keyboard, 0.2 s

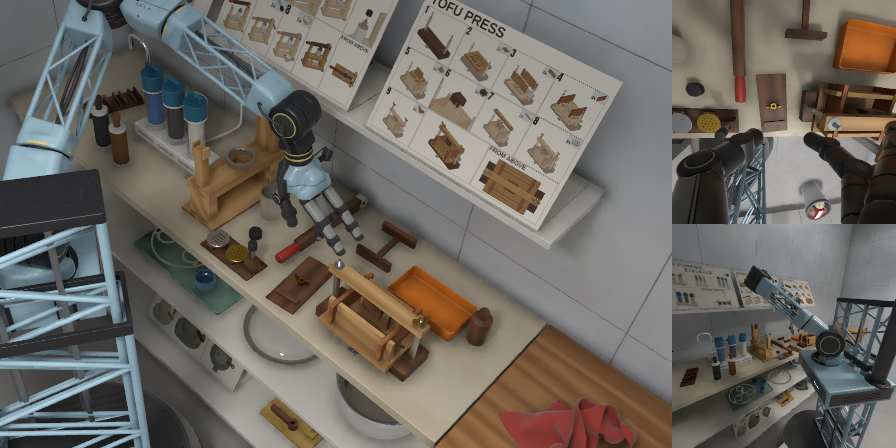R 41 1224 1235, 14 98 -11, 75 -18 -64, 54, tips 0 -40 176, 30 125 157, 0 37 178, -30 125 157. Camera 1422, 6 70 71, 100 -9 0

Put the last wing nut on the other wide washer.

> a22 f31 w22 x1
